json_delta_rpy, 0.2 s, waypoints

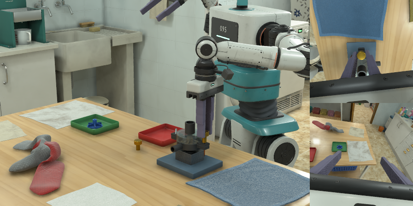R 300 -361 394, 84 7 -54, 14 -98 10, 128. L 437 412 133, 0 0 -100, 88 47 0, 27. Base. Camera 1131 1721 668, -36 -89 -29, -93 38 -1

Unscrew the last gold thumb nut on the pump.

{"right": {"position": {"x": -0.2, "y": -0.4, "z": 0.2}}, "left": {"position": {"x": 0.0, "y": 0.0, "z": 1.0}, "rotation": {"roll": 0.0, "pitch": 0.0, "yaw": -0.1}, "grip": 0.29}, "base": {"forward": -0.1, "left": 0.0, "turn_left": 0.0}}
